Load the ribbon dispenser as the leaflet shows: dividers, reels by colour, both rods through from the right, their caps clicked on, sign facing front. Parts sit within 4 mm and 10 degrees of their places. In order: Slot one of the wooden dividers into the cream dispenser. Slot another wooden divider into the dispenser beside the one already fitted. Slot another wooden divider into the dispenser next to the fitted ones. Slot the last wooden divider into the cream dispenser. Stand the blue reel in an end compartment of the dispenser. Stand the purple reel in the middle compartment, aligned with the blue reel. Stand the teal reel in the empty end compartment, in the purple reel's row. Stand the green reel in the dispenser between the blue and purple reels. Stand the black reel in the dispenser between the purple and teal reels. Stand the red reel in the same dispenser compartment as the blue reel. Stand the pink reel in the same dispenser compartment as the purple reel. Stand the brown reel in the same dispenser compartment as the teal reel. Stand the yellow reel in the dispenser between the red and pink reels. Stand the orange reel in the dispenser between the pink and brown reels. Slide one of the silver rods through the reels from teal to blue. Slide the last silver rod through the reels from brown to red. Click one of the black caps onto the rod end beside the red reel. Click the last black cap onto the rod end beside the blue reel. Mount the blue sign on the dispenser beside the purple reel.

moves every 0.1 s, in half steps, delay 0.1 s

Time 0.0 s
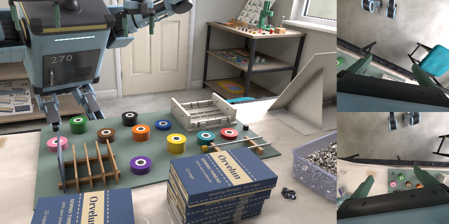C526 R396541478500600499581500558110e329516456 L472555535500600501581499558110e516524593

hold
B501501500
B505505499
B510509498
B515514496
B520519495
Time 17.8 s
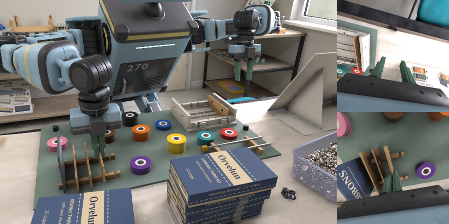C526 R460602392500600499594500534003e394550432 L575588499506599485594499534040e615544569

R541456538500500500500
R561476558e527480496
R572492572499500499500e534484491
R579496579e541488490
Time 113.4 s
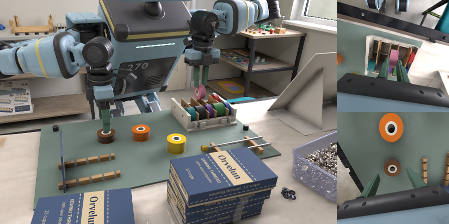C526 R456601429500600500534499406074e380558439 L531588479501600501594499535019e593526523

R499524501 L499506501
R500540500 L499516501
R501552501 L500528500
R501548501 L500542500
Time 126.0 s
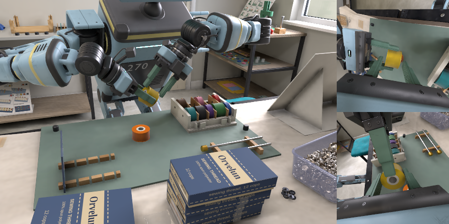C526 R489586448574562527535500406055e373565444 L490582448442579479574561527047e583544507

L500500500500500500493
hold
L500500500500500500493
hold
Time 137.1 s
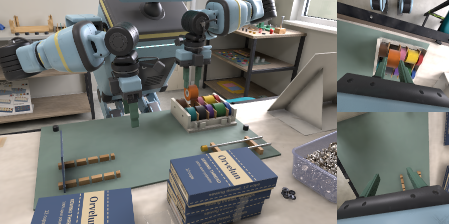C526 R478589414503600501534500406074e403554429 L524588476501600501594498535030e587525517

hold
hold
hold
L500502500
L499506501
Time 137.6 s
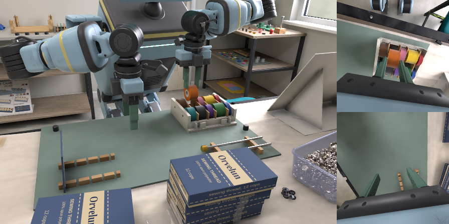C526 R477590413500600500534500406074e404554429 L523588476501600501594498535030e587525517

L499514501
L500522500
L501534501
L500542500
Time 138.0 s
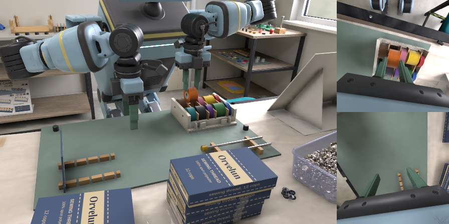C526 R477590413500600500534500406074e404554429 L523591476501600501594498535030e587526516

L500536500
L500524500500500500510
L500510500500500500506
L500502500
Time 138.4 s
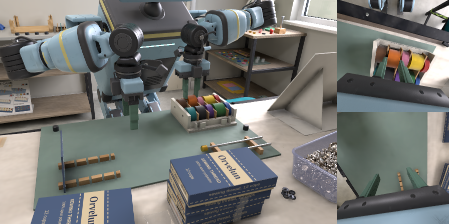C526 R477590413500600500534500406074e404554429 L523599476501600501594498535040e588531515

hold
R501500499500500500493 L500498500500500500493
R511504500 L500488500e497488503
R525508500500500500493 L503478500e499482507
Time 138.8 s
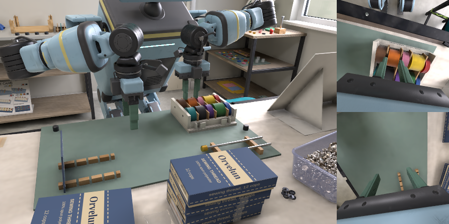C526 R478590413501600500534500406067e405554429 L523599476501600501594498535029e587530515

R549514498 L513476504497500500500
R574522497500500500493 L528480508493500499500
R591526497 L554488514487500496500
R598528495500500500493 L575498521486500494500
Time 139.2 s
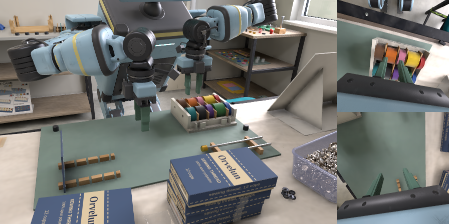C526 R490593412500600500534500406054e418555427 L528594477502600497594499535029e592527521

R600528495 L586502524483500494500
R600530495499500499493 L589504524482500493500e555506583
R595528495 L572504521484500493500e543502573
R586524498499500499494 L548500514490500496500
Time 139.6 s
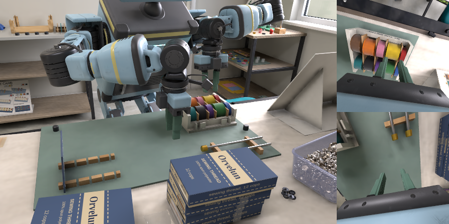C526 R512599412500600500534500406040e439557428 L546594482507599484594499535029e604529538

R569520501 L525500506
R554518503 L510500501499500499500
R538514504
R527508507 L500500500
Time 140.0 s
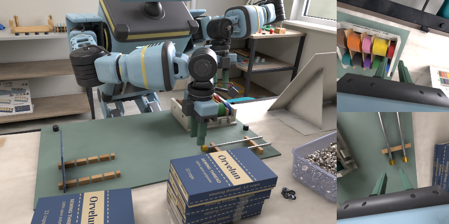C526 R526604412501600500534500406034e452558432 L551594484508598481594499535029e606529542

R516502504
hold
R500500500
hold
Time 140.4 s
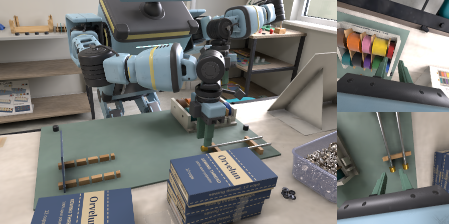C526 R528604413501600500534500406034e454558432 L551594484508598481594499535029e606529542

R500502500
R500508500
R499514499
R499526499
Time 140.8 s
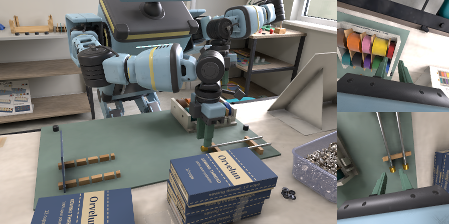C526 R528606413501600500534499406034e453559432 L551594484508598481594499535029e606529542

R497536500
R497532500
R499518499500500500466
R500508500
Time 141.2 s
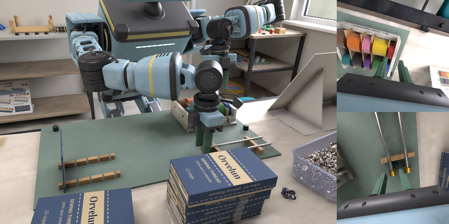C526 R528612413501600500534500406032e453562432 L551594484508598481594499535029e606529542

R500504500
hold
hold
R500490500
R497476500
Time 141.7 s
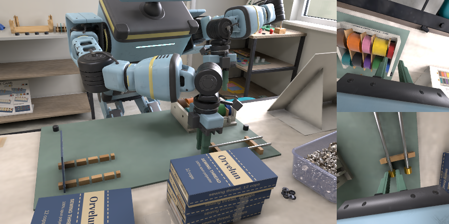C526 R528612413501600500534500406017e453562432 L551594484508598481594499535029e606529542

R487464501
R473464501
R445476502
R418492503
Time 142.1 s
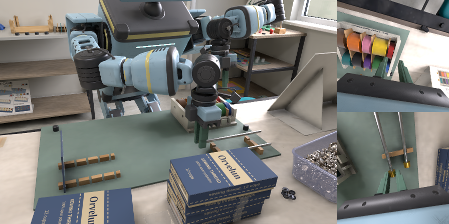C526 R524605413501600499534499406017e446559430 L551594484508598481594499535029e606529542

R400500505
R391500507e387500486
R387498506
R387498506
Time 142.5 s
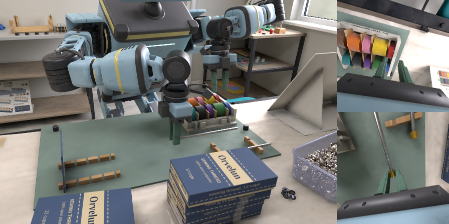C526 R502605414501600499534499406017e422559426 L551595484508598481594499535029e606530542

R387500506
R390502509
R401502520
R414502536
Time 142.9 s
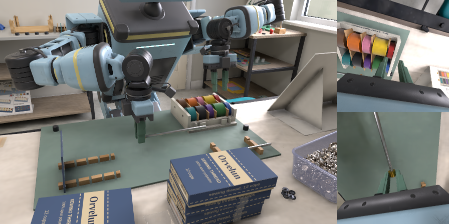C526 R478605415501600499534499406017e400560430 L551594484508598481594499535029e606530542

R432506560
R452508577e446496523
R472506571
R486504554
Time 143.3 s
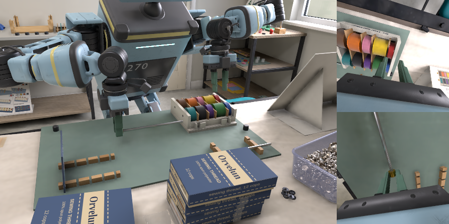C526 R464607429501600499534499406017e387560435 L550594484508598481594499535029e606529542

R503504534
R516502518
R514500508
hold
